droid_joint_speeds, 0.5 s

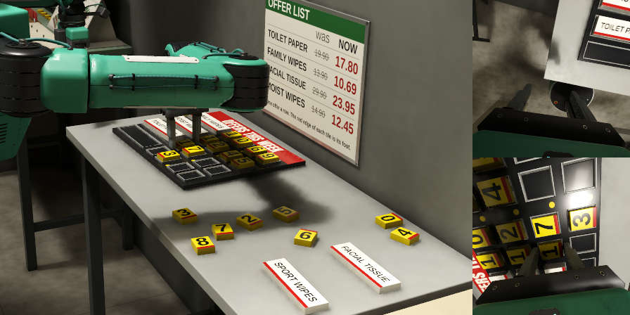R joints 85 32 -94 102 84 -84 -5, 570 -109 33, 0 0 -100, -96 26 0, 52. L joints 92 53 -84 120 -85 96 53, 489 221 152, -1 -1 -100, -27 -96 1, 80. Torso joints 601. Base. Camera -607 -1459 695, 66 66 -37, 71 -70 2

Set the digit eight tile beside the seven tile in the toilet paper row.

[0.08, 0.06, 0.03, 0.07, 0.08, -0.06, 0.01, 0.53, -0.01, 0.00, -0.01, 0.00, -0.01, -0.01, 0.00, 0.27, 0.006, 0.000, 0.000, 0.000]
